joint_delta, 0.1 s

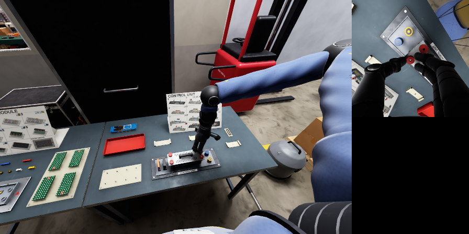R joints 102 50 -120 132 -70 -8 36, 539 -254 118, 0 0 -100, -69 73 0, 18, tips 0 -21 176, 15 18 177, -15 21 178. Torso joints 811. Base. Head -12 43. Camera 137 -24 781, 71 -14 -68, -20 -98 0

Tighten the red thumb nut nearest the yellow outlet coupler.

R506498492507504499277502t500499500i500503501m500499500 T501 B500500500 E499500
